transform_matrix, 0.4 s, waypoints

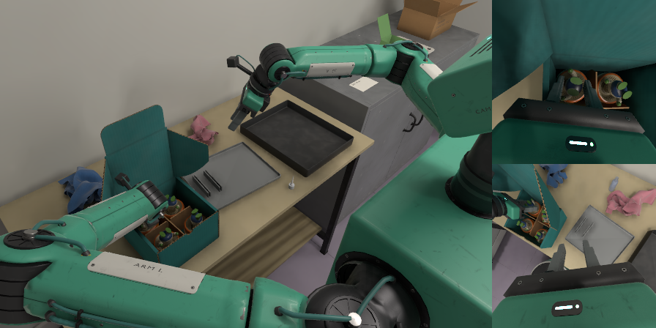R 641 -85 310, 34 33 -88, 65 -76 -3, 35. L 682 212 92, 50 -11 -86, -9 -99 7, 39. Base. Camera 31 467 906, 52 -52 -68, -68 -74 4
right matrix: 0.676 0.653 0.341 0.641 0.565 -0.757 0.328 -0.085 0.473 -0.029 -0.881 0.310; gripper: 0.035
left matrix: 0.859 -0.086 0.505 0.682 -0.038 -0.994 -0.105 0.212 0.511 0.071 -0.857 0.092; gripper: 0.039
base: 0.000 0.000 0.000

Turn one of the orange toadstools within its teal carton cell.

right matrix: 0.676 0.653 0.341 0.641 0.565 -0.757 0.328 -0.085 0.472 -0.029 -0.881 0.310
left matrix: 0.859 -0.087 0.504 0.682 -0.038 -0.994 -0.106 0.212 0.510 0.071 -0.857 0.091; gripper: 0.036
